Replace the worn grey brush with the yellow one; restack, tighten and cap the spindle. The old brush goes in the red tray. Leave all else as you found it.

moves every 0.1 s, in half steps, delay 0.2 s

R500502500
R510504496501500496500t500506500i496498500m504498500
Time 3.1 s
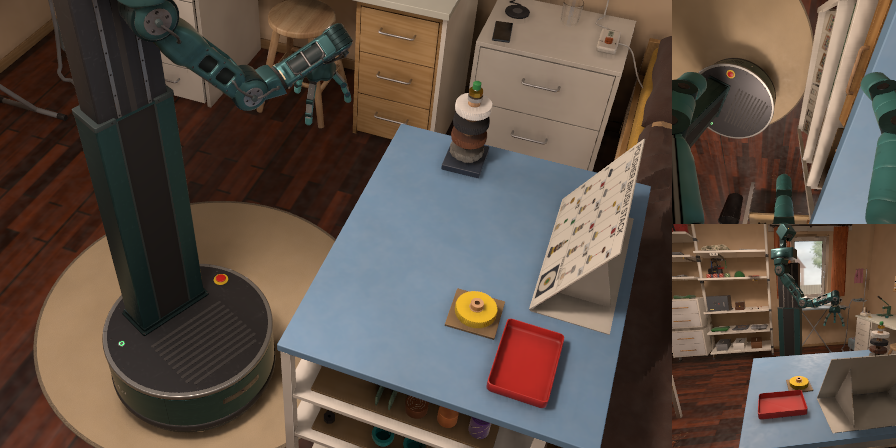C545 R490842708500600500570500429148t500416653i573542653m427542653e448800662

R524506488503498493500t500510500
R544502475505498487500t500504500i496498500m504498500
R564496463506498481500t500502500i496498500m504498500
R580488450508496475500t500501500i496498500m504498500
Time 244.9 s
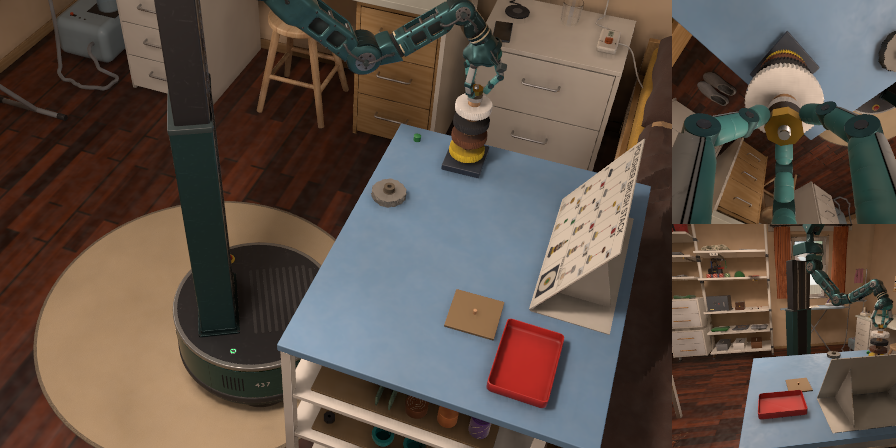C545 R597824701500600500401500515033t500476653i522513654m478513654e519791692

R502502502500610500500t500517492i480488488m521488488
R502500500500610500500
R502500500498608500500
R502500498498594500500i482489490
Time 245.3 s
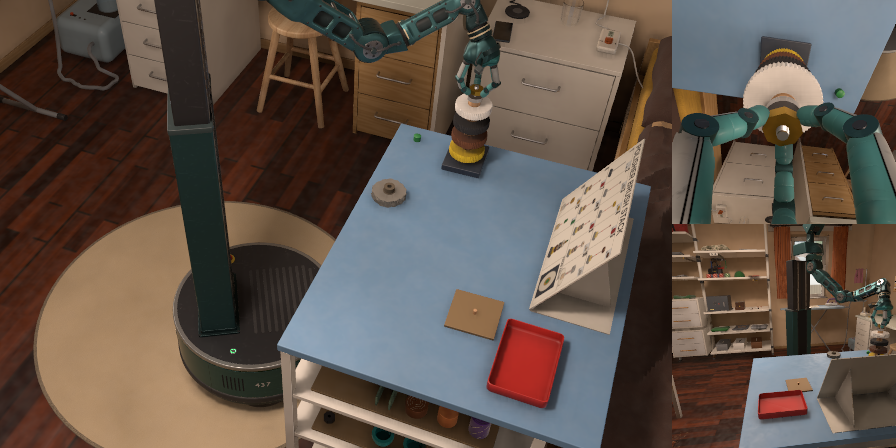C545 R596824702499600501441499581030t500476651i520511651m480512651e526781698

R502500498500580500500
R502500498500570500500
R502498498500544500500
hold
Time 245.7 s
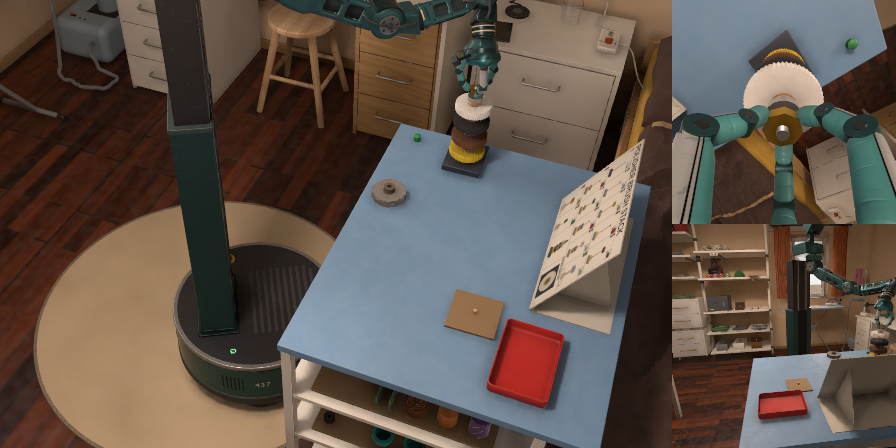C545 R597824702500600500498500600030t500476651i520511651m480512651e533769700

Ri482489489m519488489
Ri482488489m519488489
Rt500513494i485491492m515490492
Rt500505498i494496497m506496497
R502500498500496500500t500499500i501500500m499500500
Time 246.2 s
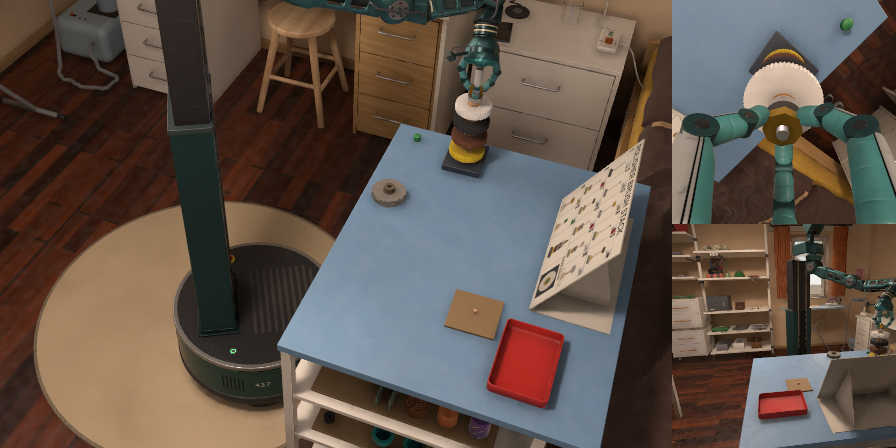C545 R597824702500600500518500598030t500476651i520511651m480512651e537761701

R502500498502470500500t500499500
R502500498502442500500t500498500i501501500m499501500
R500502498500426500500t500498500i501500500m498501500
R500504500500412498500t500495500i504502500m495503500
R500504500500398498500t500495500i505503499
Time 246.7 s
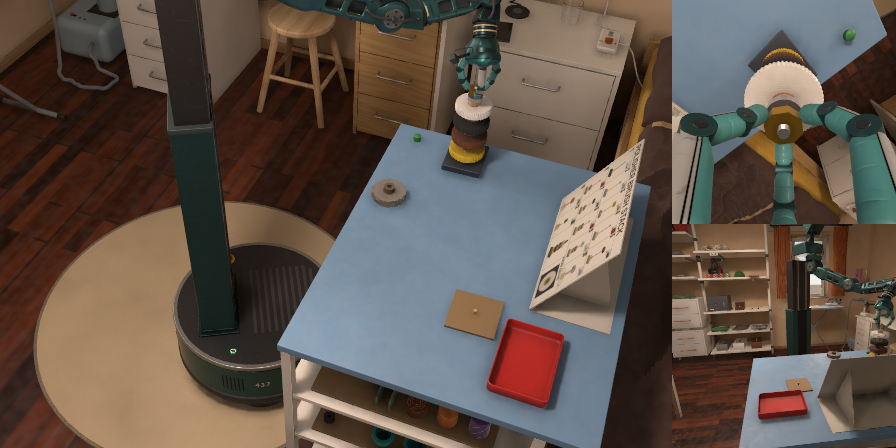C545 R597824702499600500489500599035t500474652i523513652m478513652e531773700

R500504500500392500500i505503500m496502501
R500504500500390500500
R498502498500390500500t500499501m498501501
R498502498500394498500
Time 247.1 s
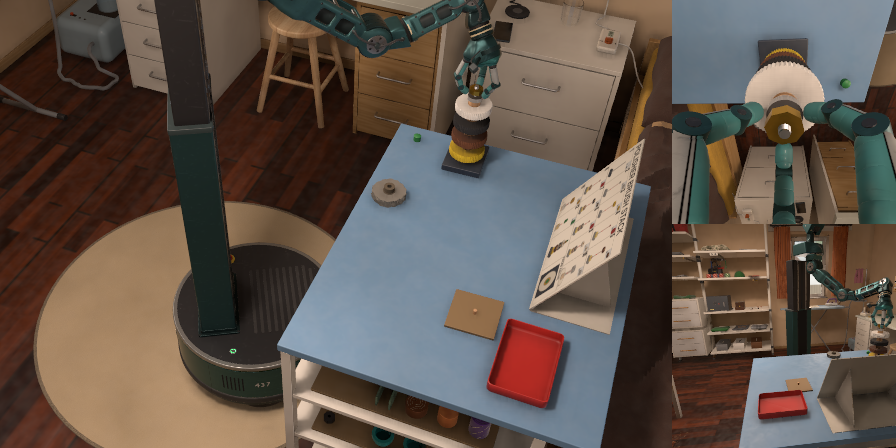C545 R597824702499600500423499564046t500469652i527516652m473515652e522787695

R502502498500432498500
R502502500500474500500
hold
hold
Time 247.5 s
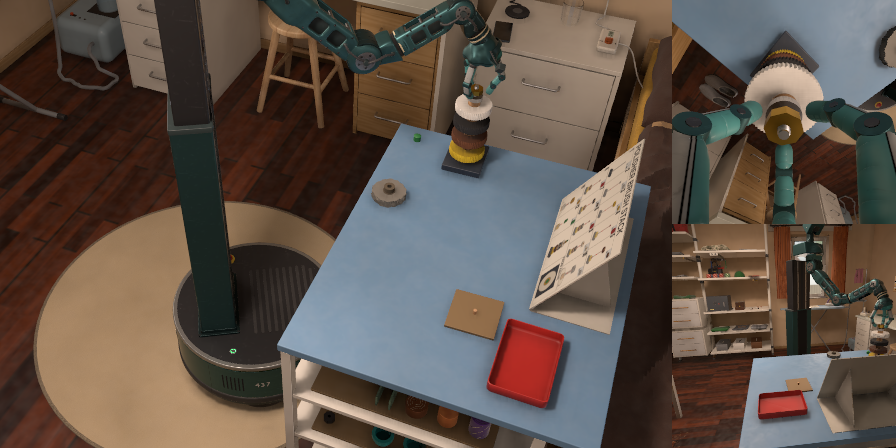C545 R597824701500600499400500508048t500468653i528516652m472516653e519791691

hold
hold
Rt500506500i496498501m505497500
R500504498500502500500t500511500i492495501m510494500
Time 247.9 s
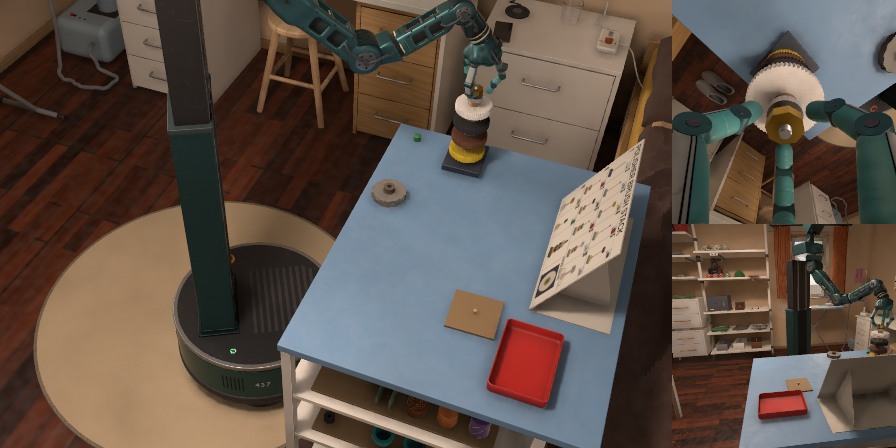C545 R597824702500600500400500507048t500468653i528516652m472516653e519791691

R500504500t500513500i490494500m511494500
R500502500500510500500t500503499i497498499m503498499
R500502500500548500500t500506496i491495495m510494495
R500504500500588500500t500512493i484491491m517490490
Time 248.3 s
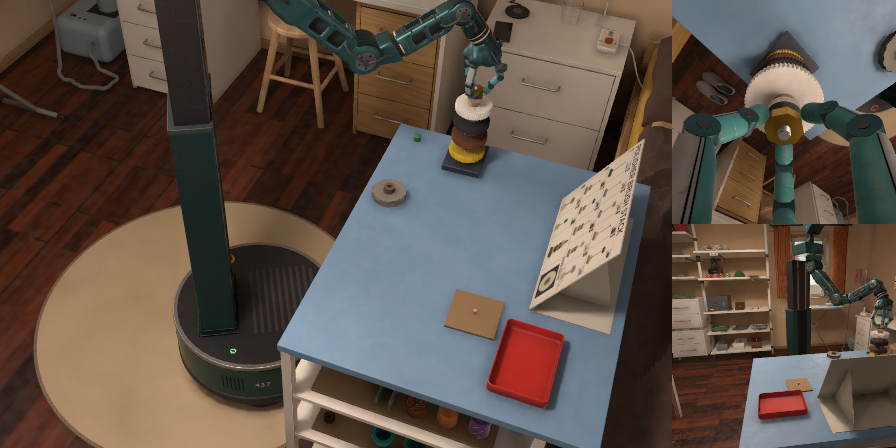C545 R597824702500600500400500509033t500477654i522513653m478513654e519791691

R500502500500606500500t500514494i486492493
R502500500500610500500t500515494i485491493m518490491
R502500500500610500500t500516493i483490492m519488490
R502500500498606500500t500518492i481489490m521487488
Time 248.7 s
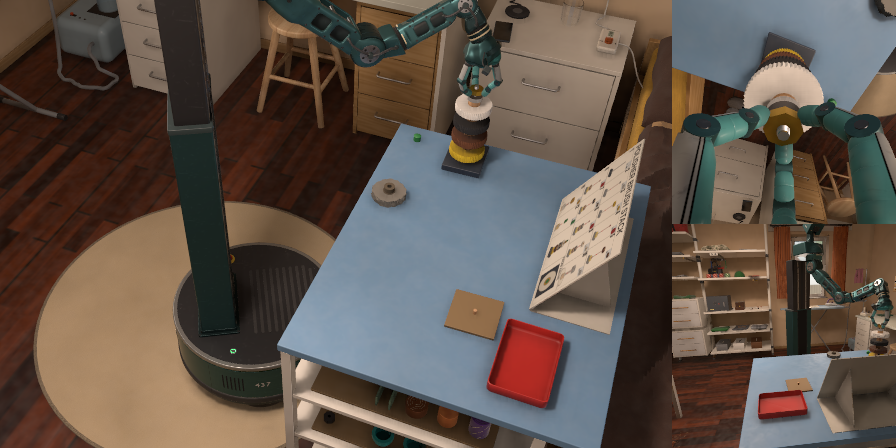C545 R597824702500600501419499559031t500476652i520512651m479512652e522787695

R502500500498594500500m521487488
R502500500500580500500m521487488
R502500500500568500500m521487488
R500500498500544500500t500513494i487492494m515490492
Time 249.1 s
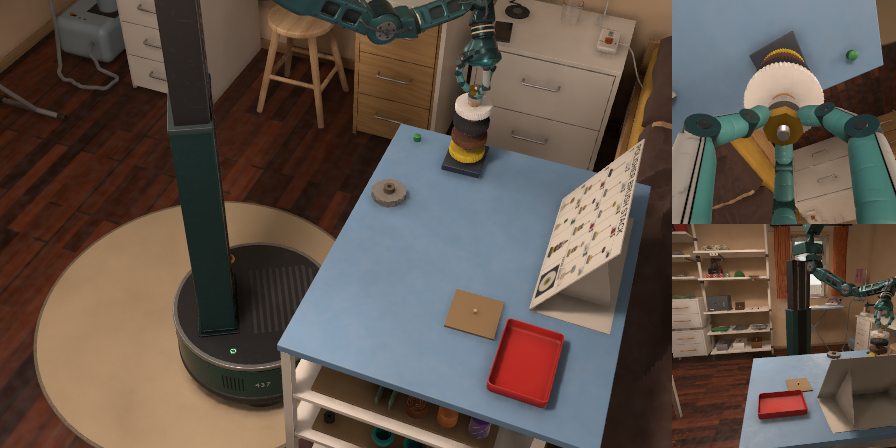C545 R597824702500600500484500599030t500477652i520512651m480512652e531773700

R500500498500518500500t500512495i488492495m514491493
Rt500514494i486491493m516489491
Rt500516492i483490491m518488489
Rt500511496i489493495m512491494
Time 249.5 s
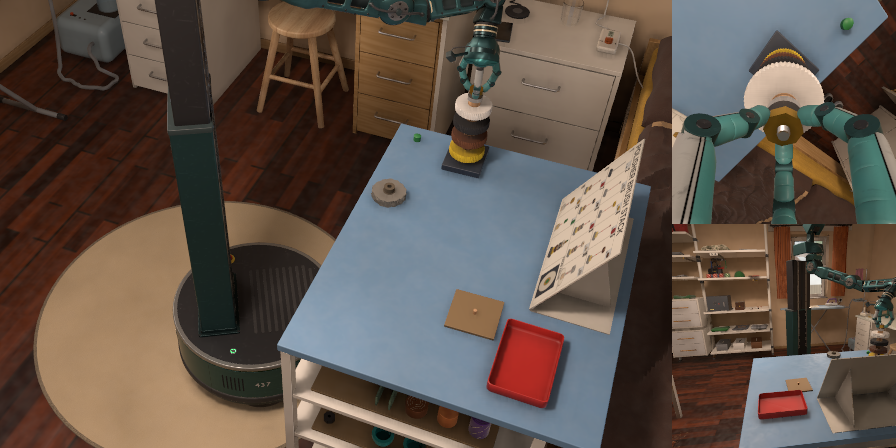C545 R597824702500600500518500598031t500476652i520512652m480512652e537761701

Rt500504498i496497498m505497498
R500500500500494500500t500499500i501500500m499500500
R502500500500470500500t500499500i501501500
R502502500500444500500t500498500i501501500m499501500
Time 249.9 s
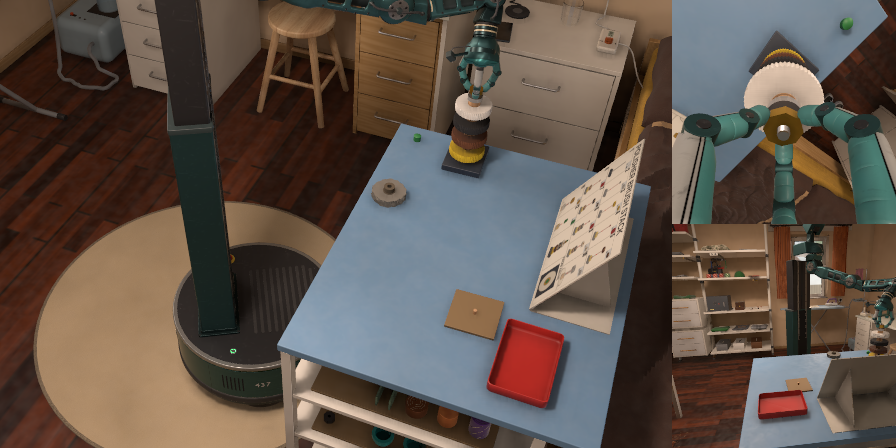C545 R597824702500600500516500599033t500475652i521512652m479512652e536762701

R500502498500430500500t500498500i501501500m498501500
R500504500500416500500t500495500i503502500m495503500
R500504502500400500500t500494500i505503500m495503500
R498504500500392500500
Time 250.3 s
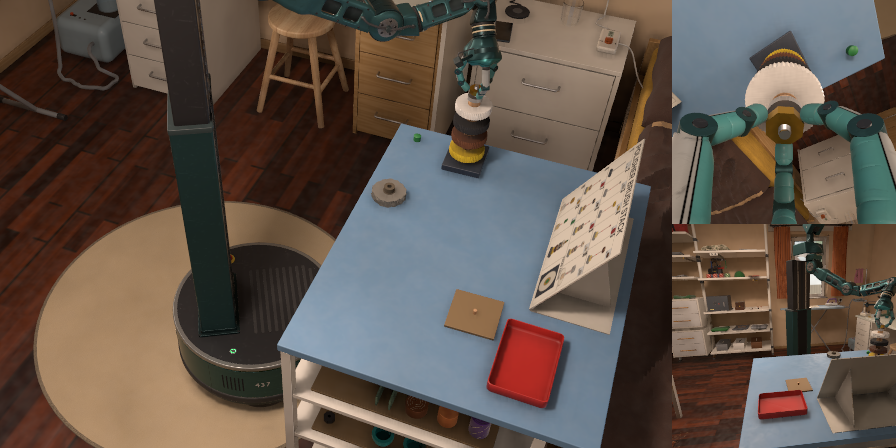C545 R597824702500600500466500594038t500472652i523514652m477514652e529777699

R498502498500390498500t500498500
R500502498500390498500m499501500
R500502498500394500500
R502502498500428500500
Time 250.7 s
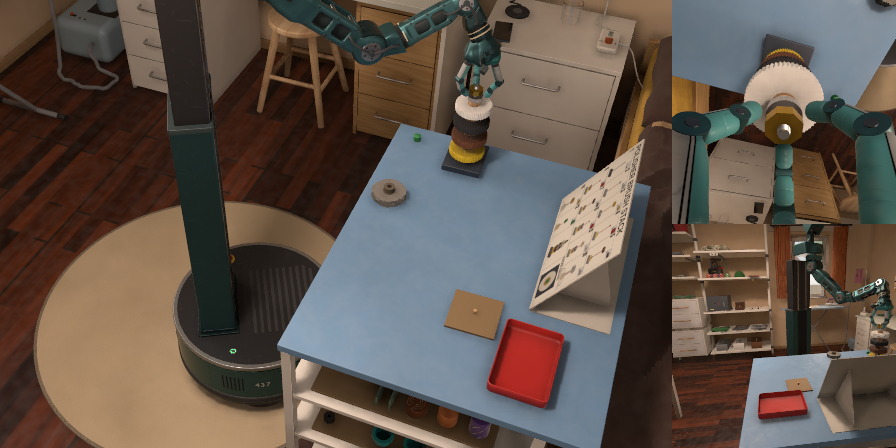C545 R597824702500600500408500539047t500468652i528516652m473516652e520789694

R502502500502470500500
R500504500502494500500
hold
Rt500501500i499500500m501499500
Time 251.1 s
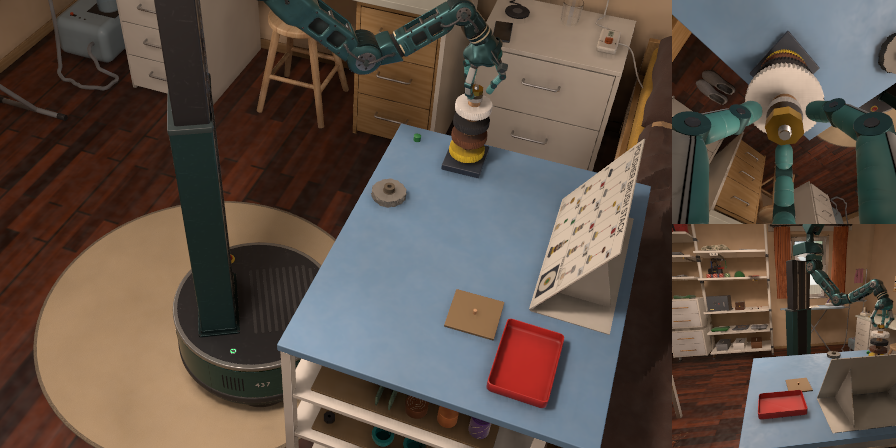C545 R597824702500600500400500507048t500468652i528516652m472516652e519791690

Rt500507500i494497500m506497500
R500502500500502500500t500512500i490494500m510494500
Rt500512500i490494500m510494500
R500502500500506500500t500502499i498499499m503498499
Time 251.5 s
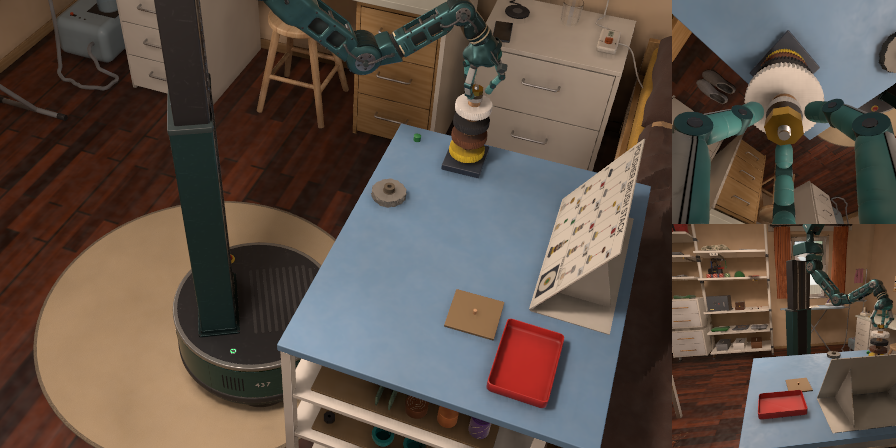C545 R597824702500600500400500508037t500474652i524514652m477513653e519792690

R500502500500538502500t500505497i491495495m509495495
R500504502500580502500t500512493i483490490m518490489
R502504500498604500500t500517492i481489489m521488488
R502502500498610500500i482489490
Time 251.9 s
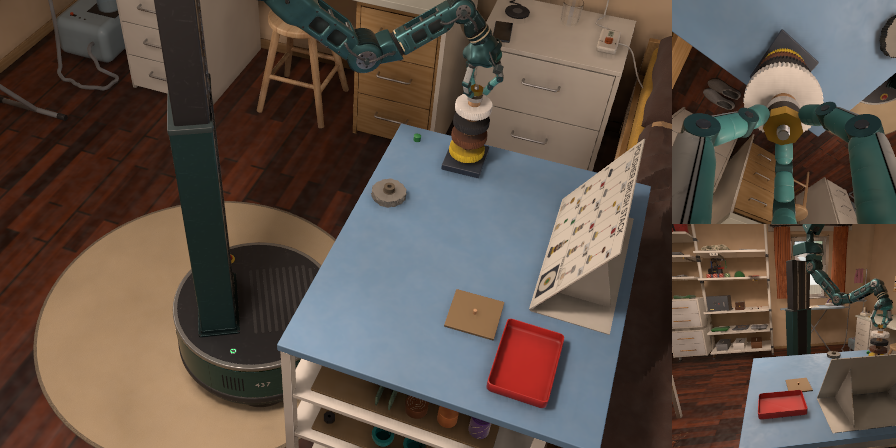C545 R596824702499600501407499537031t500476652i520512651m479512652e520790693

R502500500500612500500t500517492i481489490m520488489
R502500500500610500500
R502500500498598500500m520488489
R502500500498580500500
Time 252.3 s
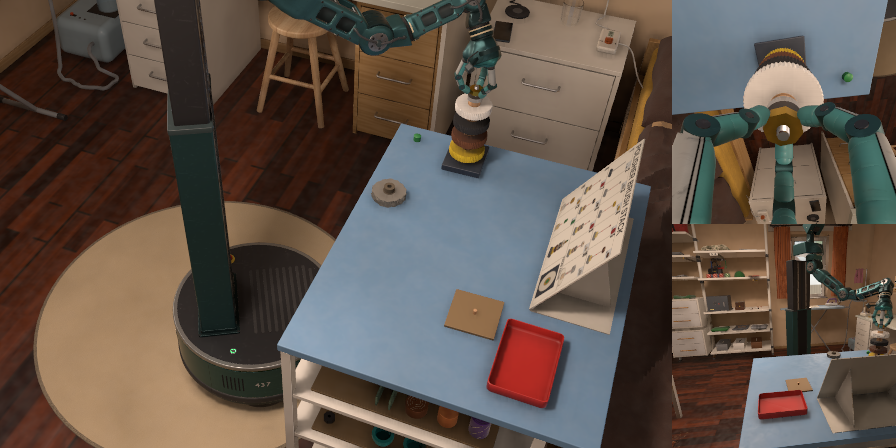C545 R597824702500600501465499594030t500476652i520512651m480512651e528778699

R502500500500572500500
R502500498500550500500
R500500498500520500500
hold
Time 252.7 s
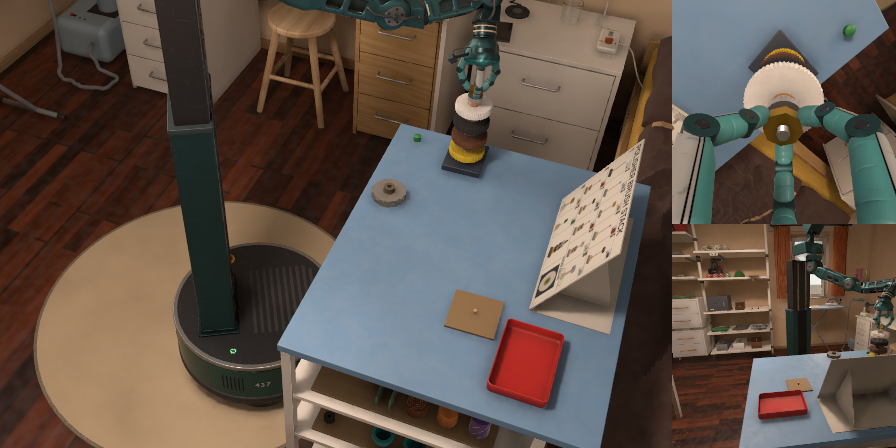C545 R597824702500600500516500599030t500476652i520512651m480512651e536762701

hold
Rt500515493i484490492m518488490
R502500500500494500500t500507497i492495497m508495496
R502500500500470500500t500499500i500500501m500500501
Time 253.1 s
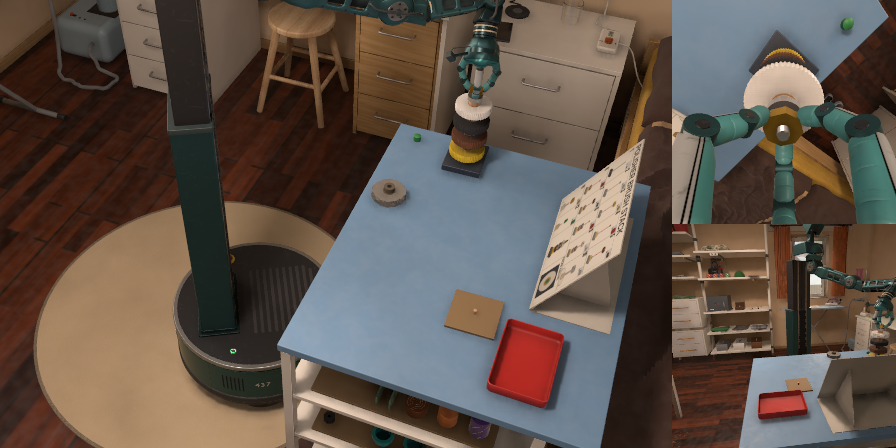C545 R597824702500600500517500598030t500476652i520512651m480512651e536762701

R500500500500444500500t500499500i501500500m499501500
R500500498500428500500t500499500i501501500m498501500
R500502500500412500500t500498500i501501499m498501499
R500504500500398500500t500496500i502501499m497502500
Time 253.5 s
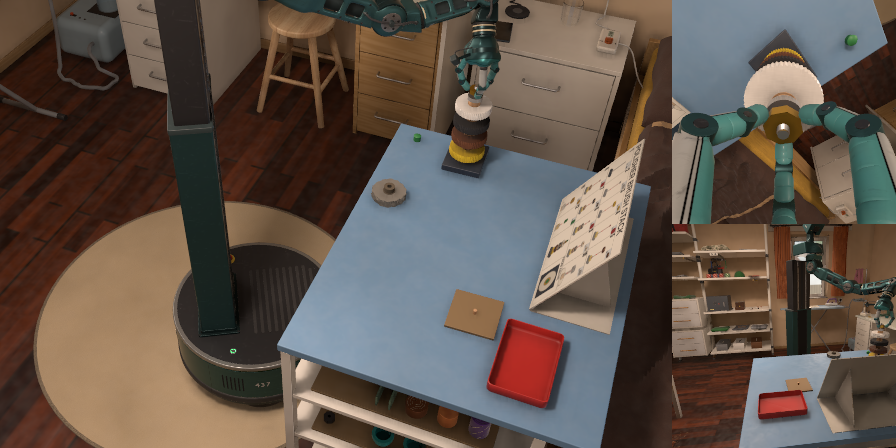C545 R597824702500600500489500599034t500474652i522513652m478512652e533770700

R500504500500392500500t500494500i505503500m495503500
R500504498500390500500
R500502498500390500500
R500502500500396498500i502501501m498501501
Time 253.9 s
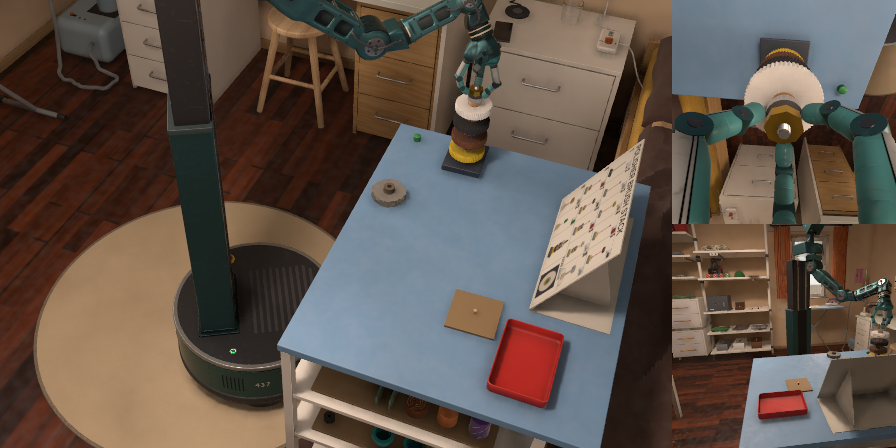C545 R597824702499600500417499556044t500468652i526515651m474515652e522787695

R500502498500432498500
R500504498500474500500
hold
R500502502502500500500
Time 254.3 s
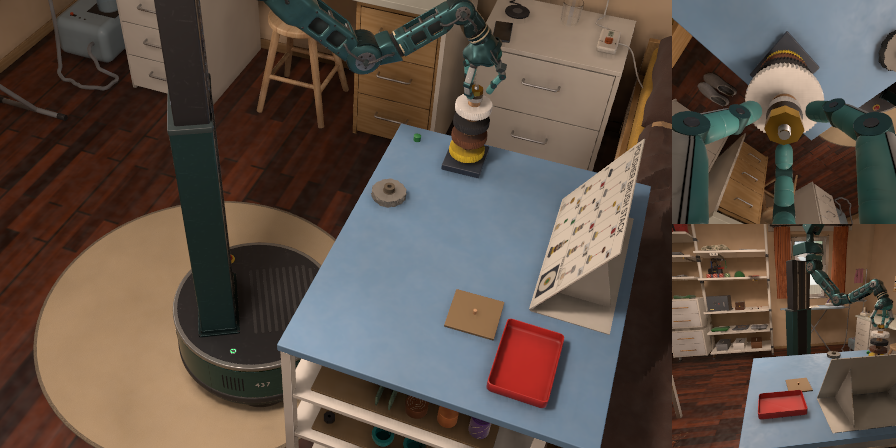C545 R597824702500600499400500508048t500467652i528516652m472516653e519791691

hold
hold
Rt500501500i498499500m503499500
R500504500500502500500t500507500i493496500m507496500
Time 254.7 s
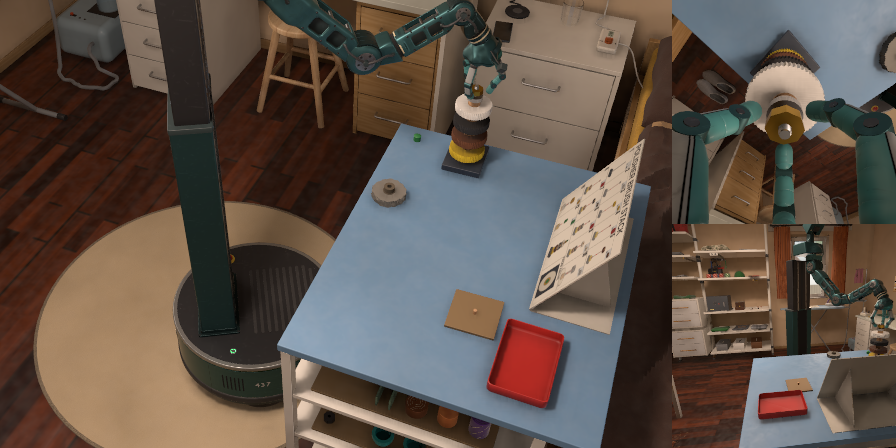C545 R597824702500600500400500507048t500467652i528516652m472516653e519792690

Rt500511500i490494500m511494500
R500502500500510500500t500511500i490494500m510494500
R500502500500548502500t500504501i495497500m502499500
R500502500500588502500t500502499i495497498m507496497
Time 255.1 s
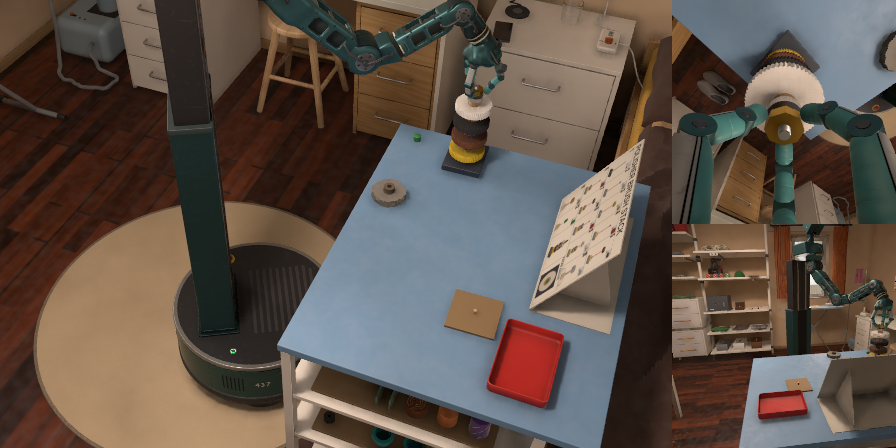C545 R597824702500600500401500511033t500476653i522512653m478513654e519792691

R500504500498606500500t500510495i486492493m516491492
R500504500498610500500t500517491i479488487m524486486
R502502500500610500500t500519491i477487486m525485485
R502500500500608500500m524486486
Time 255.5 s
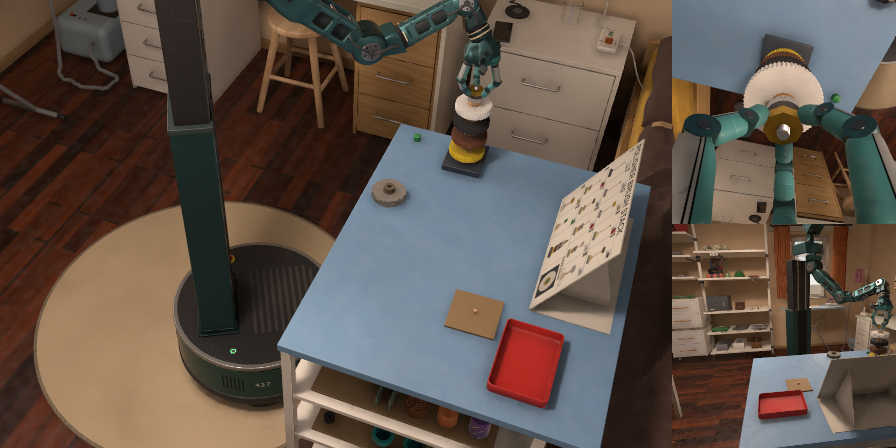C545 R597824702500600500433499574031t500476652i520511653m479512653e524785697

R500500500498594500500i479488487
R502500500498580500500
R502500500500568500500t500516492i481489489m521487488
R500500498500544500500t500513495i485491493m517490492
